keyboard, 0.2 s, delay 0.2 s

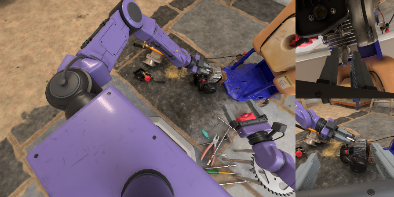R 377 501 175, -15 20 97, 98 -11 17, 94. L 346 623 439, 88 47 -3, 24 -39 89, 24. Camera 806, 0 92 38, 100 0 0

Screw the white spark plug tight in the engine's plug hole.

L> k21 q12 j1
